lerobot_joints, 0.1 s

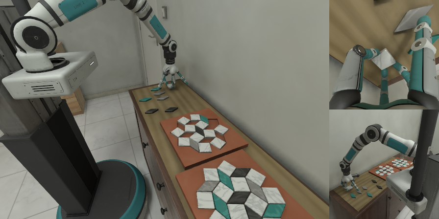R joints -38 61 80 1 39 -69, 546 380 843, 0 1 -100, -27 96 1, 47, tips 0 -32 146, 101 -33 139, 19 26 146, -18 25 147, -100 -33 139. Torso joints 779. Base. Camera 486 -600 1315, 0 82 -57, 100 -4 -6
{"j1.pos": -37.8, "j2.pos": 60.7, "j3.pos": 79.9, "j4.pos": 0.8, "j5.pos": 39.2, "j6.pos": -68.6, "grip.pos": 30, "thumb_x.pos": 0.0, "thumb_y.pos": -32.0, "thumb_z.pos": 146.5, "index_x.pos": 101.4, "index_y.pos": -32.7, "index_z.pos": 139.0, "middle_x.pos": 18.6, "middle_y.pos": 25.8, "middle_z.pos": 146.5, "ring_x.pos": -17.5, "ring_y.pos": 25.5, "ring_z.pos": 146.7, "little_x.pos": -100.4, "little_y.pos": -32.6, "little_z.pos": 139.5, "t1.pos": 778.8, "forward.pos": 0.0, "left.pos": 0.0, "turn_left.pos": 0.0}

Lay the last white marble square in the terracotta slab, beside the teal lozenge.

{"j1.pos": -34.9, "j2.pos": 57.9, "j3.pos": 82.7, "j4.pos": 1.5, "j5.pos": 39.1, "j6.pos": -70.1, "grip.pos": 21, "thumb_x.pos": 0.0, "thumb_y.pos": -25.8, "thumb_z.pos": 144.4, "index_x.pos": 101.9, "index_y.pos": -33.2, "index_z.pos": 138.9, "middle_x.pos": 17.3, "middle_y.pos": 21.8, "middle_z.pos": 145.3, "ring_x.pos": -15.4, "ring_y.pos": 20.9, "ring_z.pos": 144.5, "little_x.pos": -98.6, "little_y.pos": -32.4, "little_z.pos": 140.8, "t1.pos": 778.8, "forward.pos": 0.0, "left.pos": -0.1, "turn_left.pos": 0.0}
